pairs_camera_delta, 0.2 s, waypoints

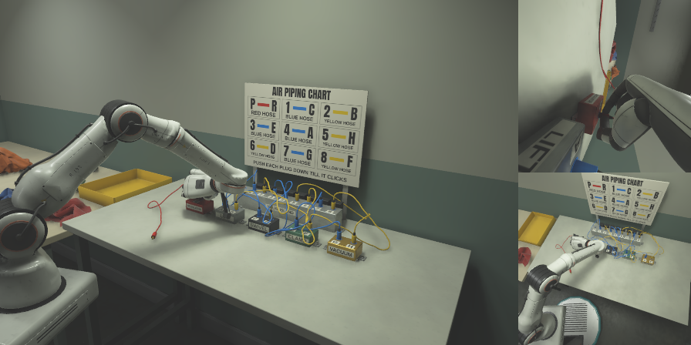R -230 92 1505, -4 21 98, -100 -7 -2, 0, tips 23 52 154, 26 79 156, 9 64 89, -15 61 79, -32 60 72. Base. Camera 596, 1 -95 -30

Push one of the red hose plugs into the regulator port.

position x=+0 y=+7 z=-1 rotation rx=-0.2 ry=-0.1 rz=+0.2 thumb thumb_x=+4 thumb_y=+16 thumb_z=-8 index index_x=+3 index_y=-15 index_z=-8 middle middle_x=+0 middle_y=+0 middle_z=-1 ring ring_x=+0 ring_y=+0 ring_z=+0 little little_x=+1 little_y=+0 little_z=+0 | base forward=+0 left=+0 turn_left=+0.0
